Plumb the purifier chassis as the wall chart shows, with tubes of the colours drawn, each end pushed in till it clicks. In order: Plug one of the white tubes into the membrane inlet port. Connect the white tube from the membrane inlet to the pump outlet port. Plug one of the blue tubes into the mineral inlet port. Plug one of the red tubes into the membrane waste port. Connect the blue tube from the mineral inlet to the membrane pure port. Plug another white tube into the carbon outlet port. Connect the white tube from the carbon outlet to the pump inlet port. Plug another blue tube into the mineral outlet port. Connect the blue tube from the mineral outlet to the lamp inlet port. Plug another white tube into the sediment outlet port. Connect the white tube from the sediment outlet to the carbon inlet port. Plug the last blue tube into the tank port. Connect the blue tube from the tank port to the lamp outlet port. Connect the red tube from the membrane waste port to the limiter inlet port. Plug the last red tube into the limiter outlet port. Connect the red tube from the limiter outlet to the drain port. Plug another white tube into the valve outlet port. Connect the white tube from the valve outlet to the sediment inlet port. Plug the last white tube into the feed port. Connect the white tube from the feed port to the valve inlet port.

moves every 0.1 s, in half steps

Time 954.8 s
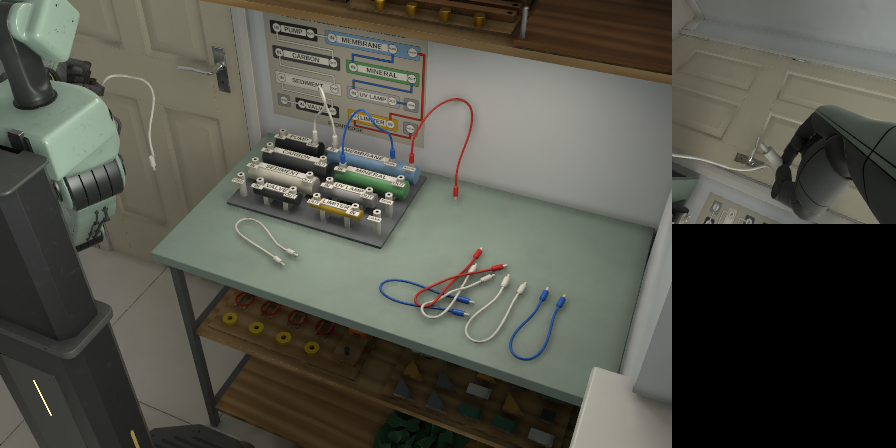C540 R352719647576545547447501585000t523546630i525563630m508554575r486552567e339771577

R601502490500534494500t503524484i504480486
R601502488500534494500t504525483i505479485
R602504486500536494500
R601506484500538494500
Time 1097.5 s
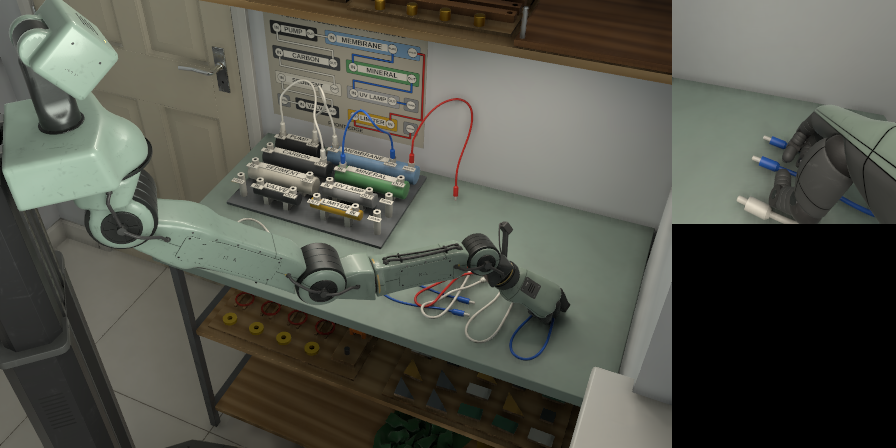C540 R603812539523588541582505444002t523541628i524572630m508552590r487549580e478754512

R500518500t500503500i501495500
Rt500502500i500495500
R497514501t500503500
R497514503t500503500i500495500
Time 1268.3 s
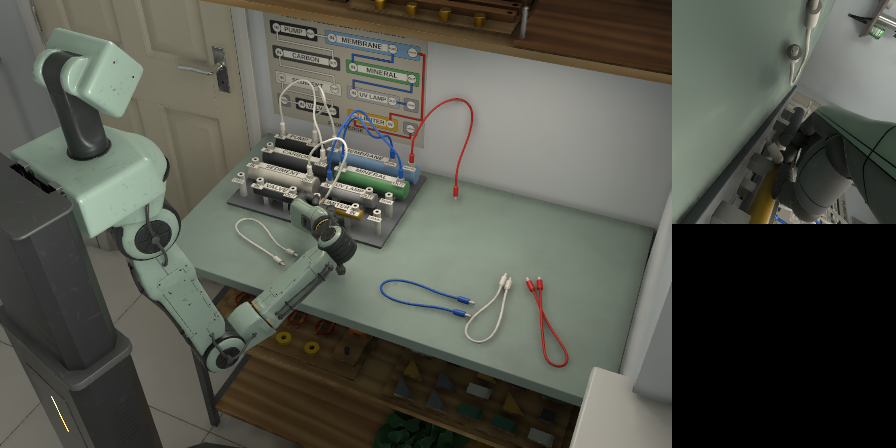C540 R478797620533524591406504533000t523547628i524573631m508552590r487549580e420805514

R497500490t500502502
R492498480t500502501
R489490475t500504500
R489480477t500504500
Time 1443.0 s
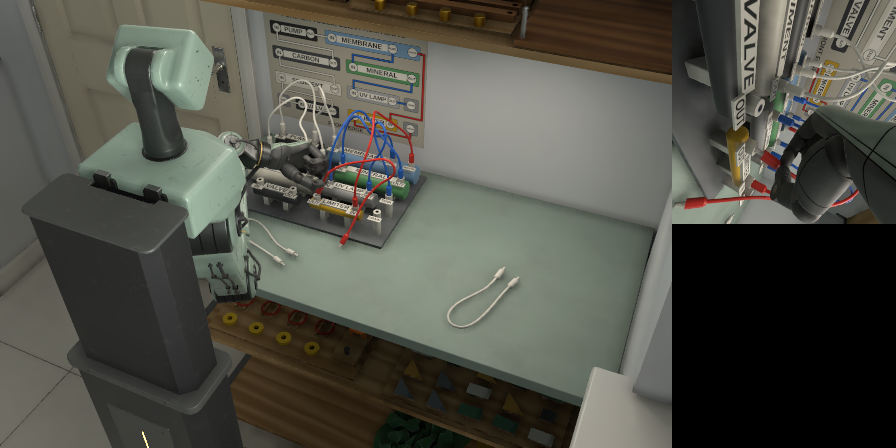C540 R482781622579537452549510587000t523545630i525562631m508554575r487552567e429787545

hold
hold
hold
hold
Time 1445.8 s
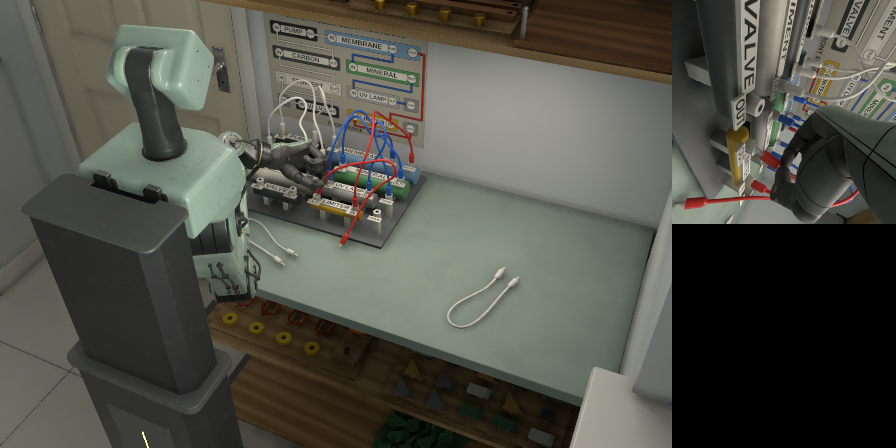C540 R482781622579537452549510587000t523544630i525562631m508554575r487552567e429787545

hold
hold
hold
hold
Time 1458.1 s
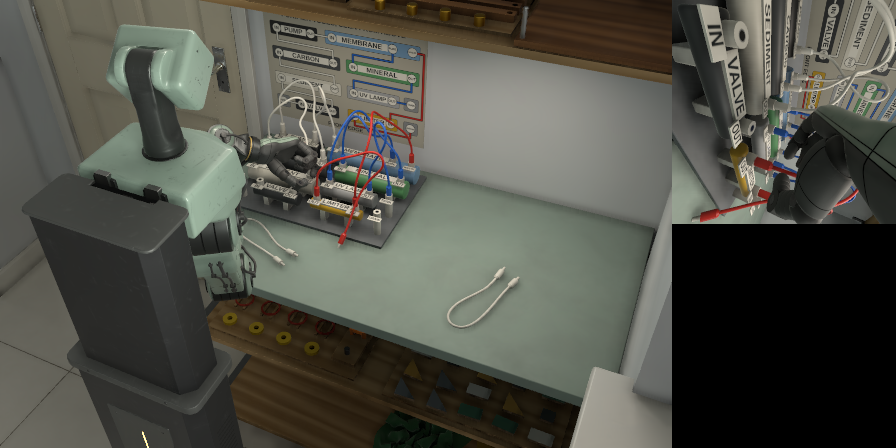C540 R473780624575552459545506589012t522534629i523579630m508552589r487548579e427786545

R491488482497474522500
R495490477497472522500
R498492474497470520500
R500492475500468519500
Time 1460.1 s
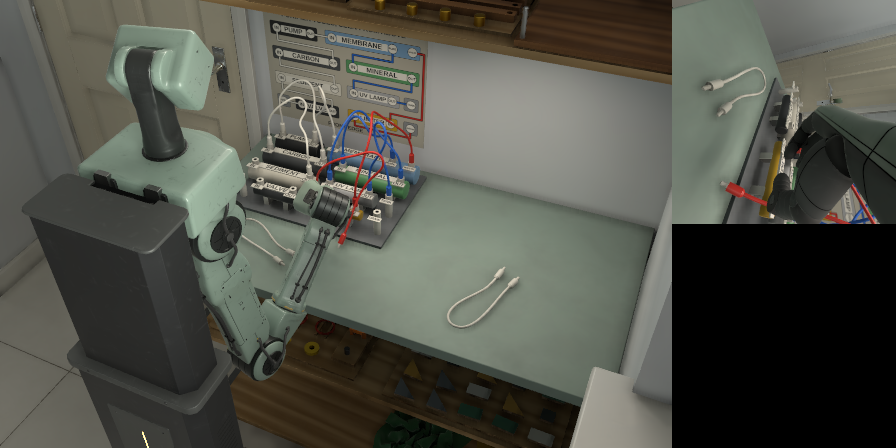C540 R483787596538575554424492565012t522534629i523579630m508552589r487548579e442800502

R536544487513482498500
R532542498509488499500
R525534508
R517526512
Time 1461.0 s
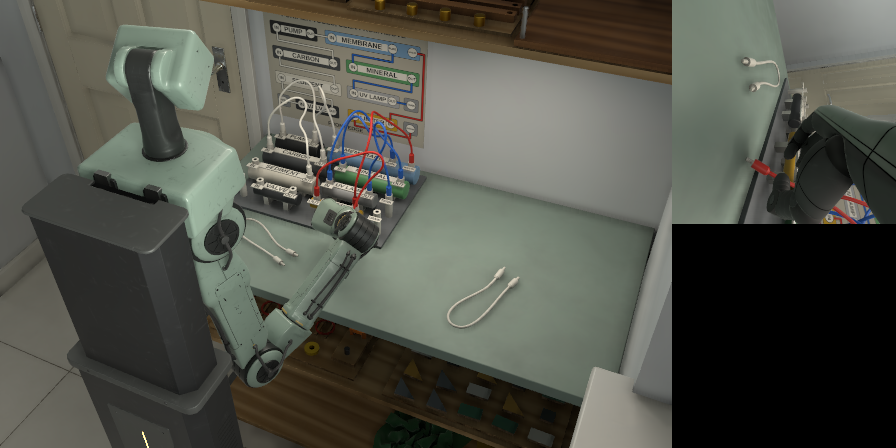C540 R491798596533571563418488556012t522534629i523579630m508552589r487548579e442801500

R503508510t500501499
R507514515t501506498i501494498m500500498r500500498
R510516520t500502500i500498500m499500500r500500501
R510518520t500504499i500496499m500500499r500500499
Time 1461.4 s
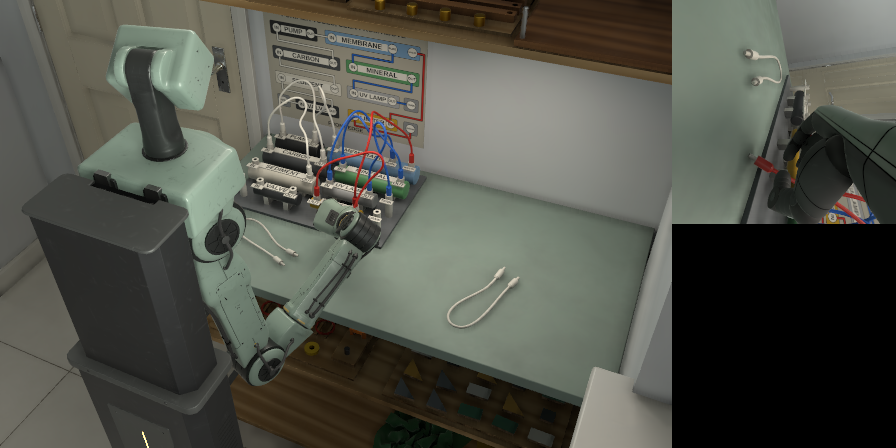C540 R492800599533571563418488557006t523538628i524575629m508552588r487548579e443800501

R509516518t500498501i500501501m500500501r500500501
R506512515t500498501
R504506508
hold
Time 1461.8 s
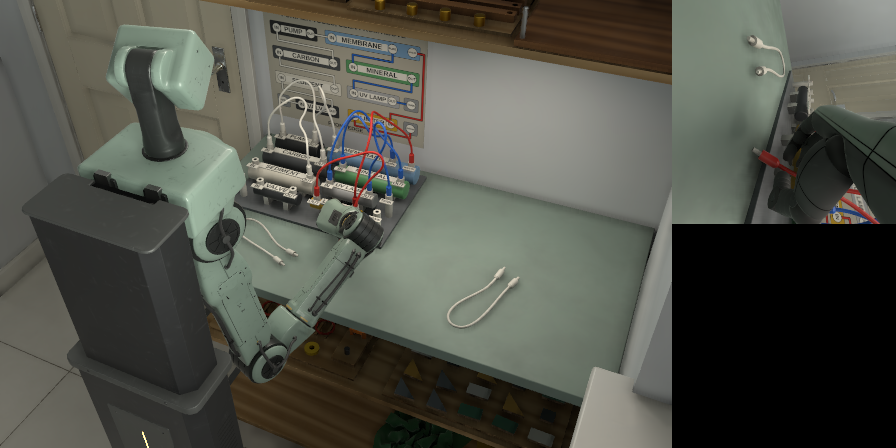C540 R494803602533571563418488556008t523537629i524575630m508552589r487548580e444800502

hold
hold
R501502503t500504500i500497500
R501502504t500505500i500495500
Rt500505500
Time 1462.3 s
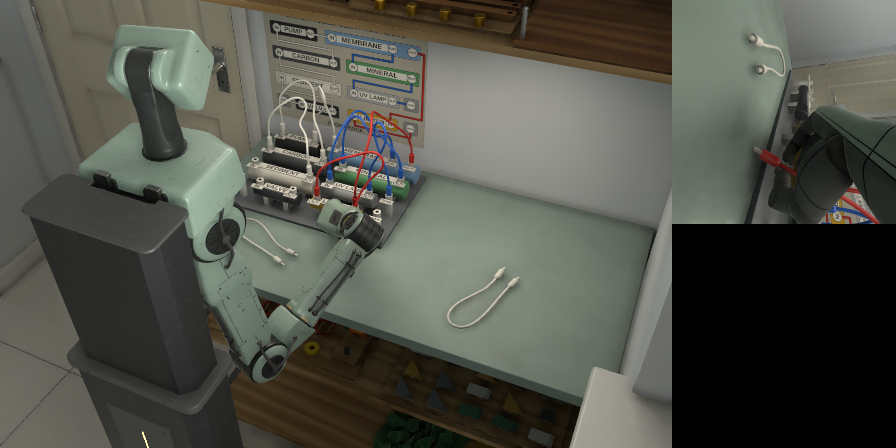C540 R494803603533571563418488557004t523540629i524573630m508552589r487548580e444800502

Ri501495500
R500500500t500502500i501495500
Rt500503500i501495500
Rt499504500i500495500
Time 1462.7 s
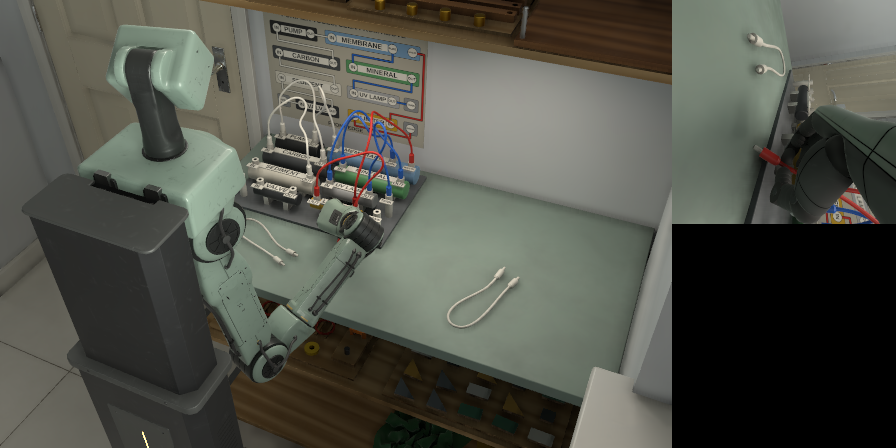C540 R494803603533571563418488557000t523543629i525567631m508552589r487548580e444800502

Ri500495500
R499492497t500505499i501495499
R499484497t500506497i501495497
R498474495t502515491i503486491m500500497r500500497
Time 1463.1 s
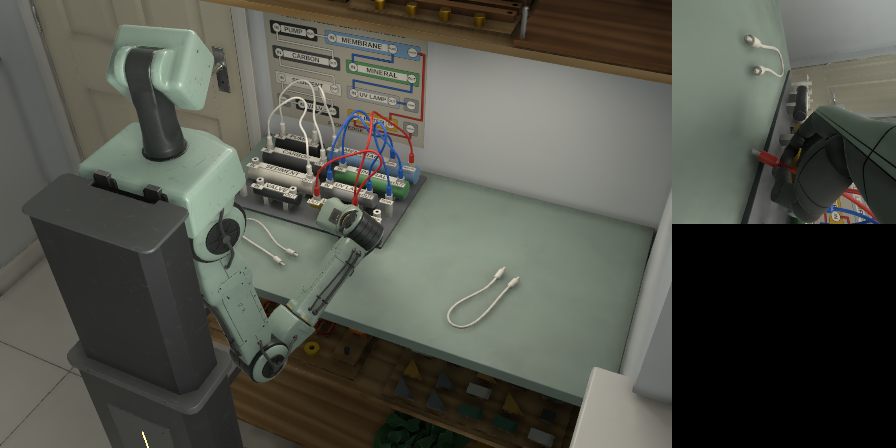C540 R494802603533571563418488557000t522544630i525565632m508552589r487548580e444800502

R498470495t503523485i504479485m500500496r500500496
R499480497t503525484i505477484m500500496
Rt503524485m500500496r500500497
R500500500m500500496r500500497
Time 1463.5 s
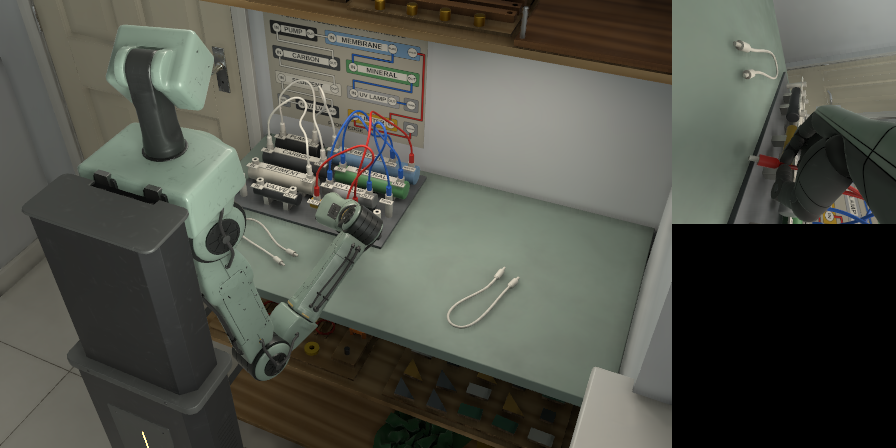C540 R494797602533571563418488557000t523546628i525564630m508552584r487548575e446800503

Rm500500496r500500497
Rm500500496r500501497
Rm500500496r500501497
Rm500500497r500501497
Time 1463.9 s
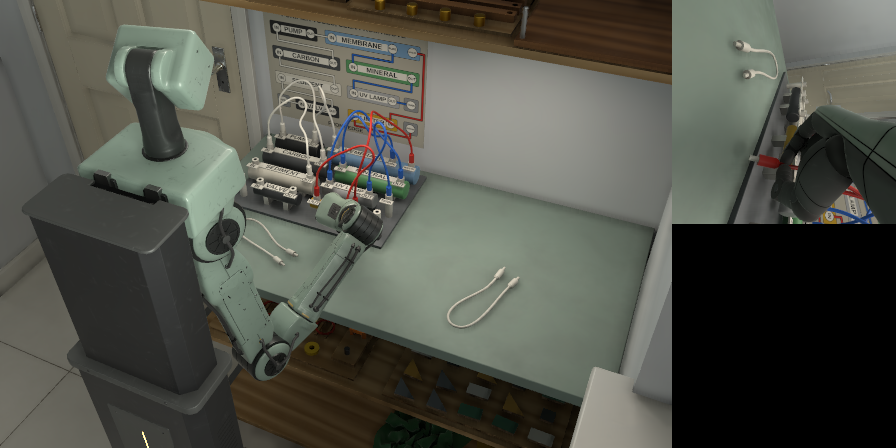C540 R494797602533571563418488557000t523546628i525564630m508552579r487549571e446800503

Rm500501498r500501497
Rm500501498
Rm500501499r500501498
Rm500501499r500502499
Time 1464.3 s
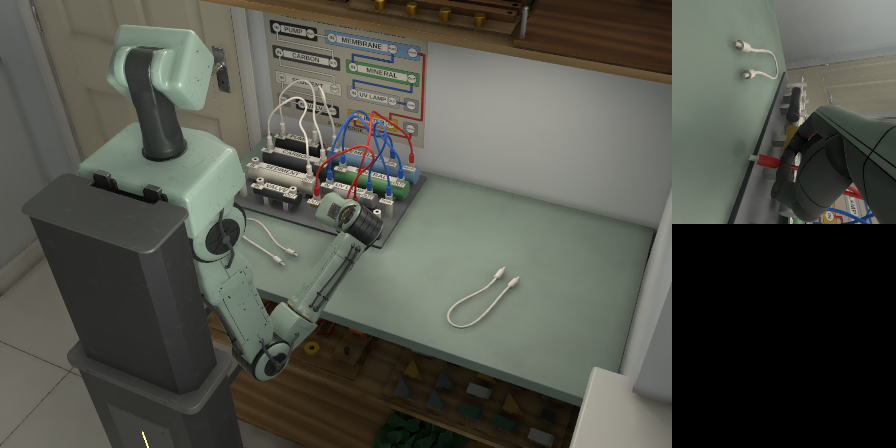C540 R494798602533571563418488557000t523546628i525564630m508554576r487552567e445800503

hold
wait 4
R501488496503498499500
R504476495503496497500
R506468494503496497500
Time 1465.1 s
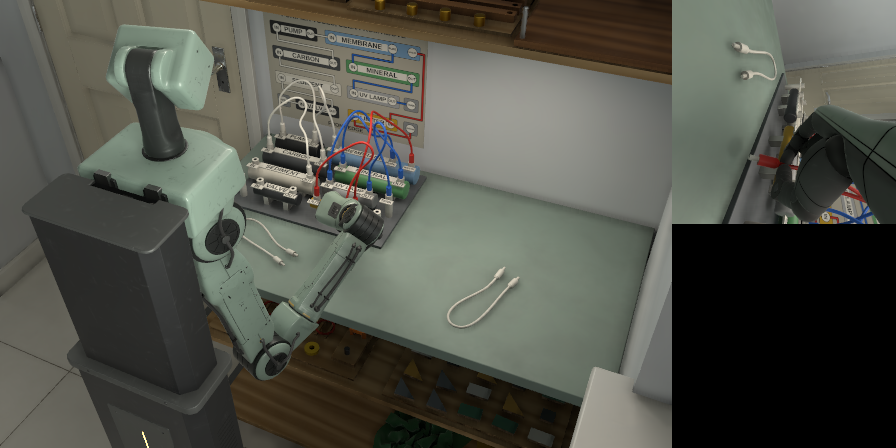C540 R494795601533569564417488555000t523546628i525564630m508554576r487552567e446800504

R509462492503494497500
R515454493506492496500
R523448495508492494500
R530448500509490492500
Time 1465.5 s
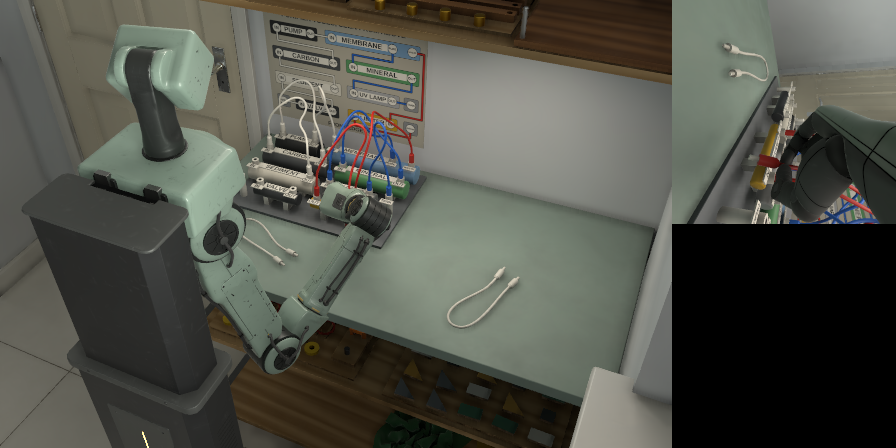C540 R497785600532565569414488550000t523546628i525564630m508554576r487552567e452798507

R537448504509488492500
R544454515511488493500
R547464523511490493500
R545478528509490492500
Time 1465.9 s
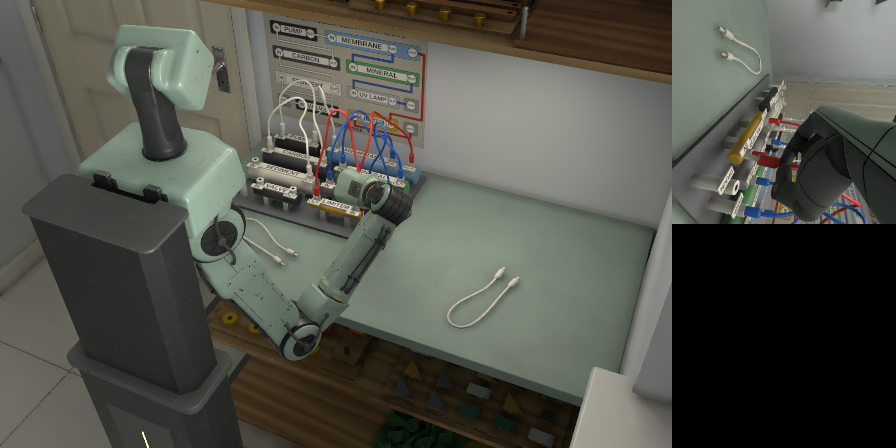C540 R506775603529558576410490542000t523546628i525564630m508554576r487552567e463794512

R542490531508492494500
R532504530506494496500
R523516525503498497500
R513518517503500499500
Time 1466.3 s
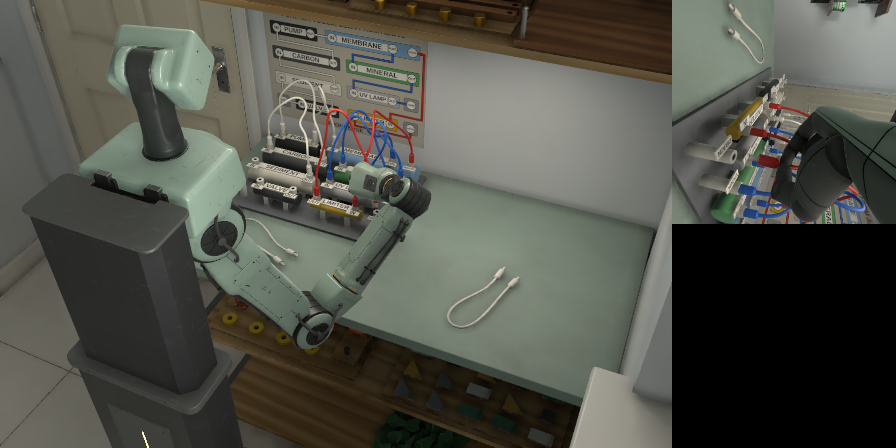C540 R513775610526554580407491537000t523546628i525564630m508554576r487552567e469791516

R507516511
R502508505501500498500
hold
hold
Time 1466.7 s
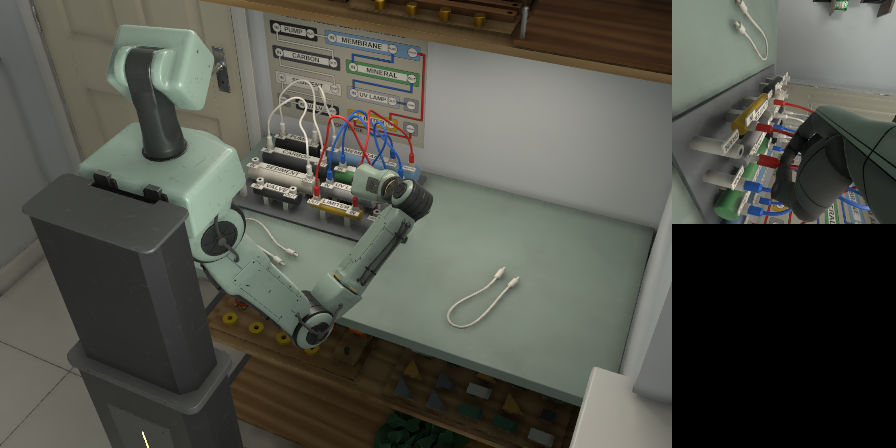C540 R514777611527553581407492536000t523546628i525564630m508554576r487552567e469791516

hold
hold
hold
hold
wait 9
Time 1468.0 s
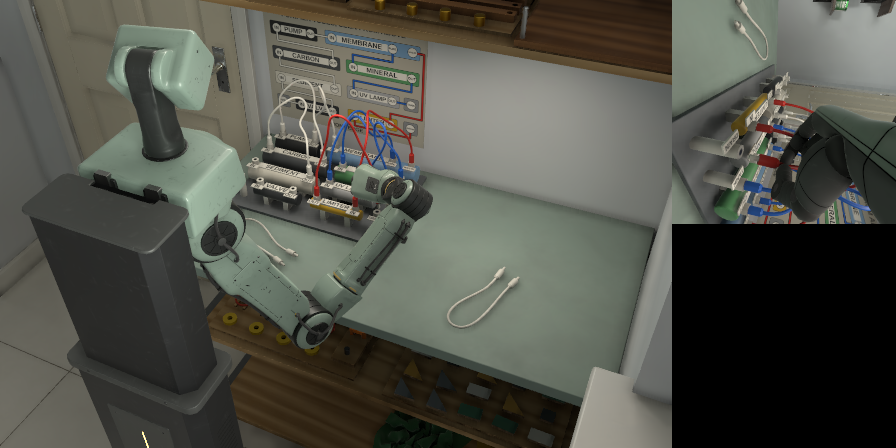C540 R514777611527553580407492536000t523546628i525564630m508554576r487552567e469791516

hold
hold
hold
hold
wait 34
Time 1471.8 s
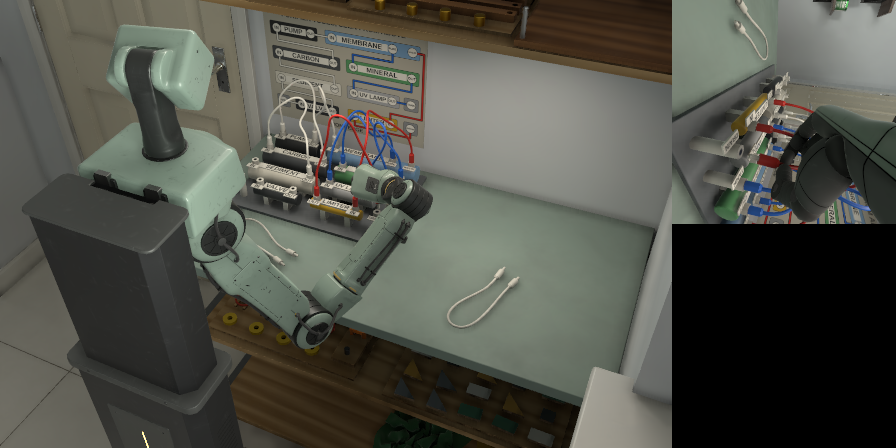C540 R514777611527553580407492536000t523547628i525564631m508554576r487552567e469791516

hold
hold
hold
hold
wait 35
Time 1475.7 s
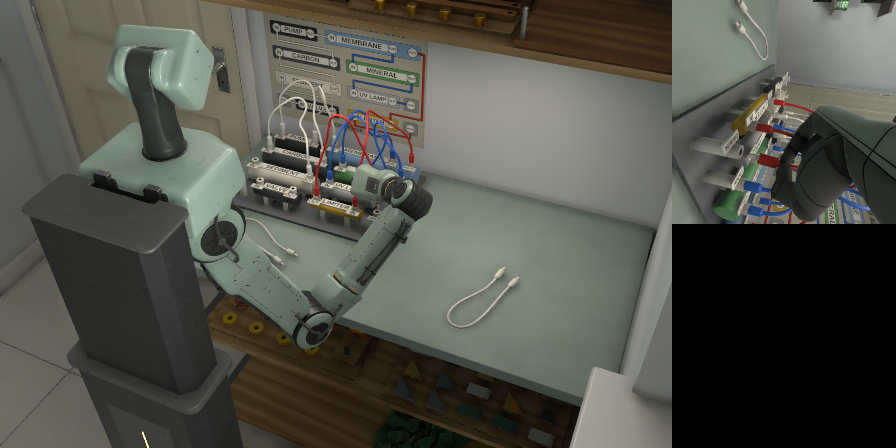C540 R514777611527553580407492536000t523547628i525564631m508554576r487552567e469791516

hold
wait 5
R496508499
R494514500
R496512501
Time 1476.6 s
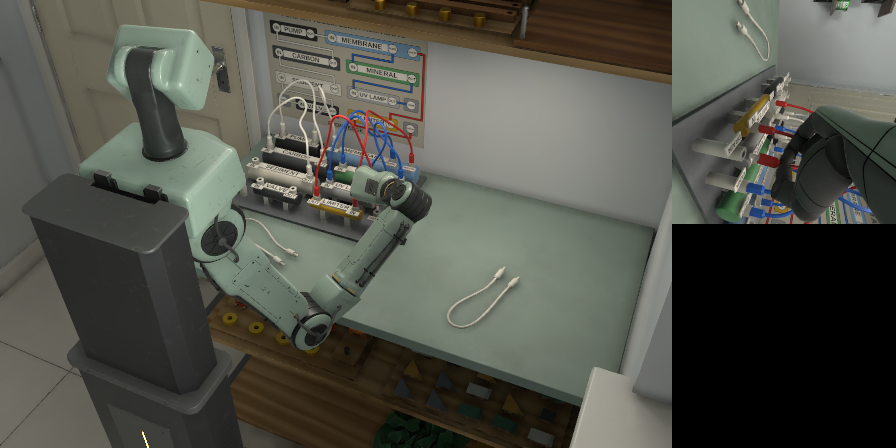C540 R514779611527553580407492536000t523547628i525564631m508554576r487552567e468792516

R498510499
hold
R500504500
R501504504
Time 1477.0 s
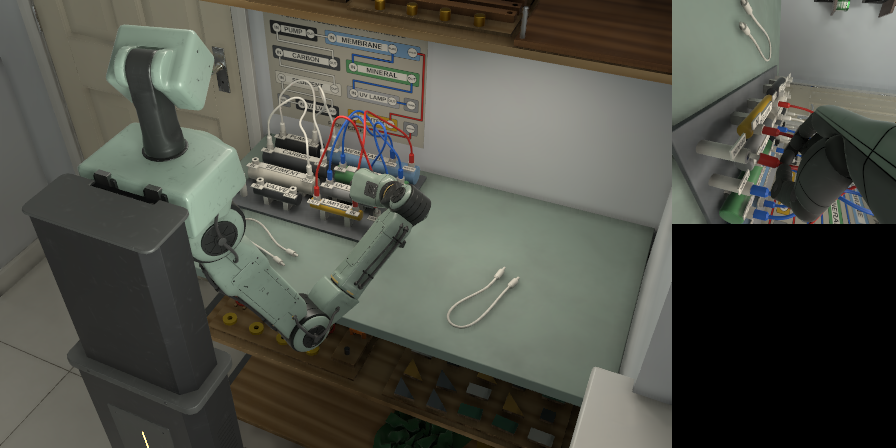C540 R514780611527553580407492536000t523547628i525564631m508554576r487552567e467792515

R500504506
R499502508
R498502506
R499500504
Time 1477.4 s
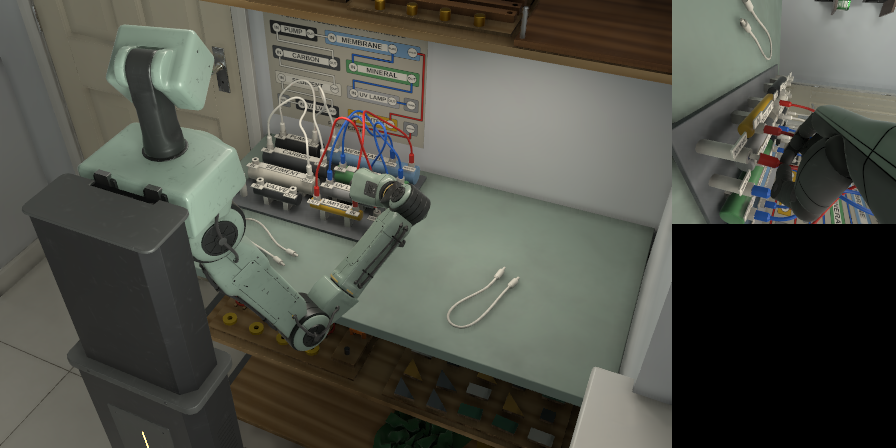C540 R513781613527553580407492536000t523547628i525564631m508554576r487552567e467792516

R501500504
R501502503
hold
R498502499t502521487i504479486
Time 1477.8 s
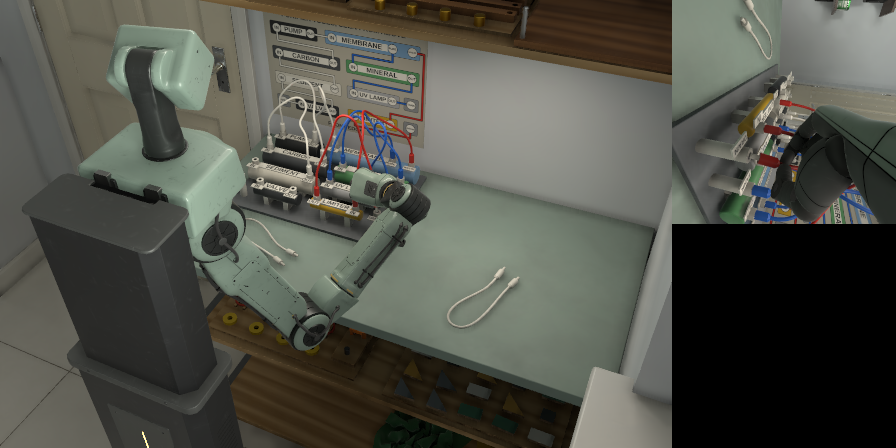C540 R513781613527553580407492536000t523547628i525564631m508554576r487552567e467792516

Rt502517490i504483489m500500499r500500499
Rt501513493i503486492m500501498r500501498
Rt500511495i502489494
Rt501513493i503487492m500499500r499500500
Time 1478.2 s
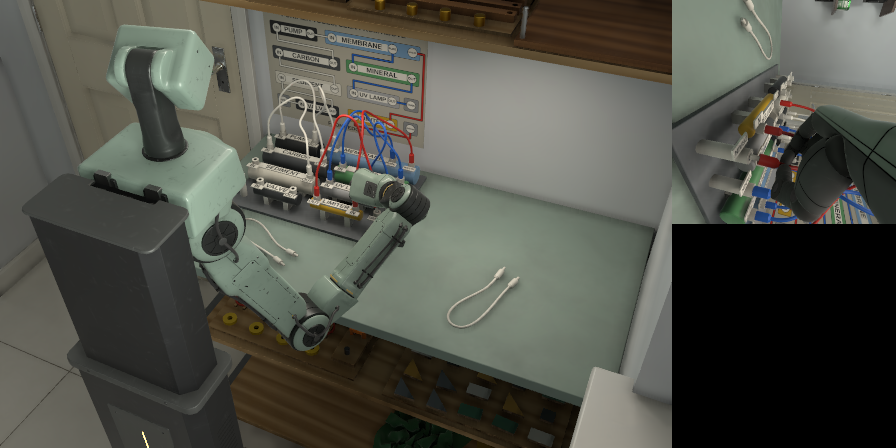C540 R513781613527553580407492536000t523546629i525564631m508555574r487553566e467792516

Rt500511494i502489493m500499501r500499501
hold
R500500500502500501500m500500501
R502500494512502502500t501512493i503487492
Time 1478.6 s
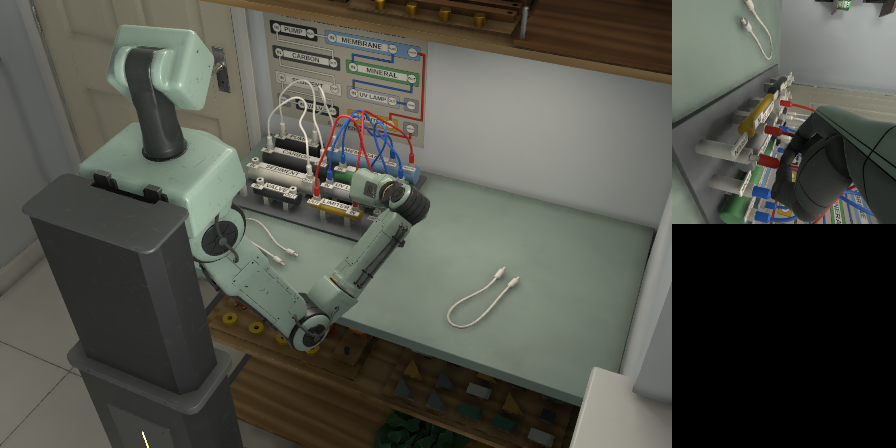C540 R513781613527553581407491536000t523546629i525564631m508554575r486552567e467792516

R502498488521504501500t501514493i503486492
R501498485525504500500t501516491i503484490
R501500485527504501500t502518489i504482488
R501500485527506501500t502520488i504480487
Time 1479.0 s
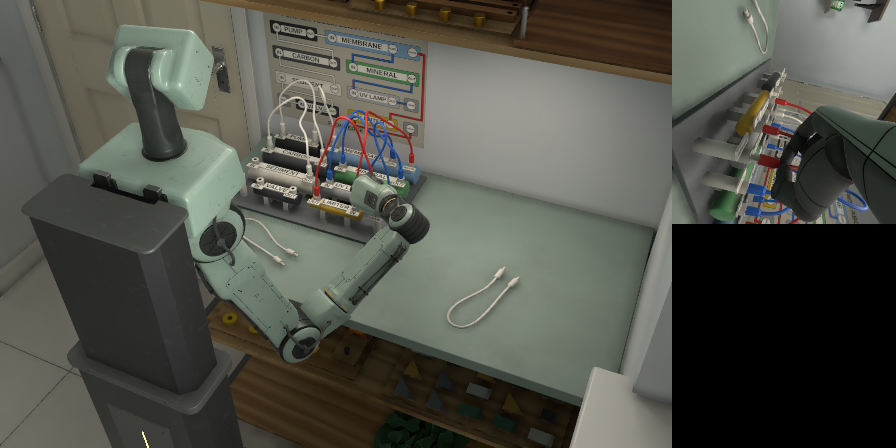C540 R514780610528538588408484536000t523546628i525564631m508554575r487552567e461796510

R503502486527506503500t503522486i505478484
R503502486527504503500t503523485i505477484
R500504487525504502500
R501504492508500503500i505478484
